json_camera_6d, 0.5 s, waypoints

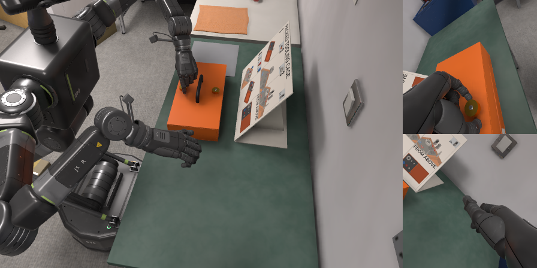R -64 67 818, 17 62 77, 98 -18 -7, 0, tips 64 96 79, 23 77 104, 5 80 110, -13 75 105, -31 66 89. L -71 -186 1166, 0 64 77, -21 -75 63, 21, tips 14 -23 124, 15 -74 125, 6 -45 63, -10 -43 56, -22 -42 51. Base. Camera 862, 0 -64 -77
{"right": {"position": [-0.064, 0.067, 0.818], "rotation": [-0.095, -0.762, 0.640, 0.981, -0.179, -0.068], "gripper": 0.000, "thumb": [0.064, 0.096, 0.079], "index": [0.023, 0.077, 0.104], "middle": [0.005, 0.080, 0.110], "ring": [-0.013, 0.075, 0.105], "little": [-0.031, 0.066, 0.089]}, "left": {"position": [-0.071, -0.186, 1.166], "rotation": [-0.978, 0.160, -0.136, -0.210, -0.750, 0.627], "gripper": 0.021, "thumb": [0.014, -0.023, 0.124], "index": [0.015, -0.074, 0.125], "middle": [0.006, -0.045, 0.063], "ring": [-0.010, -0.043, 0.056], "little": [-0.022, -0.042, 0.051]}, "base": [0.000, 0.000, 0.000]}

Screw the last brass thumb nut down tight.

{"right": {"position": [-0.064, 0.068, 0.818], "rotation": [-0.095, -0.762, 0.641, 0.981, -0.180, -0.068], "gripper": 0.000, "thumb": [0.063, 0.096, 0.080], "index": [0.023, 0.077, 0.104], "middle": [0.005, 0.079, 0.110], "ring": [-0.013, 0.074, 0.103], "little": [-0.031, 0.066, 0.089]}, "left": {"position": [-0.072, -0.185, 1.167], "rotation": [-0.596, 0.612, -0.520, -0.803, -0.459, 0.379], "gripper": 0.021, "thumb": [0.014, -0.023, 0.124], "index": [0.015, -0.074, 0.125], "middle": [0.006, -0.044, 0.063], "ring": [-0.011, -0.043, 0.056], "little": [-0.021, -0.041, 0.051]}, "base": [0.000, 0.000, 0.001]}
